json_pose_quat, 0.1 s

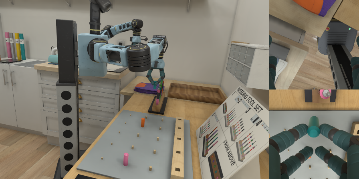R 378 -220 202, 0 0 -100, 90 -43 0, 13, tips 19 -15 131, 19 14 131, -19 9 129, -19 -9 129. L 363 267 299, 0 0 -100, 0 -100 0, 112, tips 19 66 131, 19 -66 131, -19 -66 131, -19 66 131. Base. Camera 39 -1192 466, 22 93 -29, 98 -21 6
{"right": {"position": [0.378, -0.220, 0.202], "rotation": [0.000, -0.846, -0.533, 0.001], "gripper": 0.013, "thumb": [0.019, -0.015, 0.131], "index": [0.019, 0.014, 0.131], "middle": [-0.019, 0.009, 0.129], "ring": [-0.019, -0.009, 0.129]}, "left": {"position": [0.363, 0.267, 0.299], "rotation": [0.001, -1.000, 0.000, 0.001], "gripper": 0.112, "thumb": [0.019, 0.066, 0.131], "index": [0.019, -0.066, 0.131], "middle": [-0.019, -0.066, 0.131], "ring": [-0.019, 0.066, 0.131]}, "base": [0.000, 0.000, 0.000]}

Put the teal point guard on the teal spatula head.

{"right": {"position": [0.418, -0.167, 0.235], "rotation": [0.001, -0.846, -0.534, 0.000], "gripper": 0.000, "thumb": [0.019, -0.011, 0.129], "index": [0.019, 0.009, 0.130], "middle": [-0.019, 0.007, 0.128], "ring": [-0.019, -0.007, 0.128]}, "left": {"position": [0.363, 0.268, 0.299], "rotation": [0.000, -1.000, 0.000, 0.001]}}
